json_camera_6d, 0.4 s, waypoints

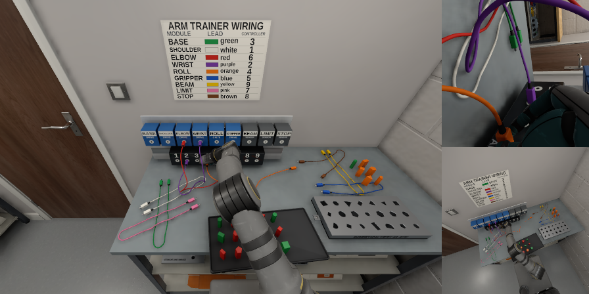R -69 81 857, -1 27 96, -100 2 -2, 2, tips 14 29 104, 13 49 105, 5 38 53. Base. Camera 667, 0 -77 -63
{"arm": {"position": [-0.069, 0.081, 0.857], "rotation": [0.021, 0.963, -0.269, -1.000, 0.016, -0.018], "gripper": 0.002, "thumb": [0.014, 0.029, 0.104], "index": [0.013, 0.049, 0.105], "middle": [0.005, 0.038, 0.053]}, "base": [0.000, 0.000, 0.000]}

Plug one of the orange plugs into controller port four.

{"arm": {"position": [-0.069, 0.077, 0.862], "rotation": [0.019, 0.963, -0.267, -1.000, 0.015, -0.017], "gripper": 0.000, "thumb": [0.016, 0.052, 0.094], "index": [0.018, 0.026, 0.094], "middle": [0.005, 0.038, 0.053]}, "base": [0.000, 0.000, 0.000]}
